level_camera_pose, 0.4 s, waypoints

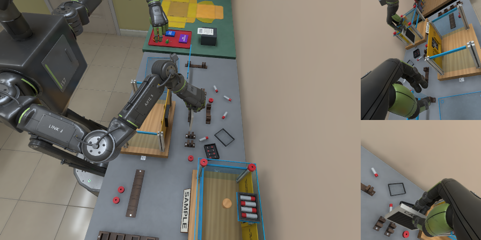R 67 615 466, 0 100 0, 100 0 -10, 3, tips 14 35 124, 24 52 126, 6 54 125, -10 42 56, -22 42 51. L -100 580 870, 3 100 -8, -33 9 94, 16, tips 15 -31 124, 24 -63 125, 6 -62 125, -10 -40 66, -22 -39 60. Base. Camera 892, 2 83 55, 100 -3 0
R517654367500600500600500490003t500500500i500500500m500500500r500500500l500500500 L475645467503600492467509594016t500500500i500500500m500500500r500500500l500500500 B500500500

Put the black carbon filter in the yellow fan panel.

R501641375500600500600500490000t502513495i498492497m499494497r500501499l501499500 L475645467503600491467509594017t500501500i501499500
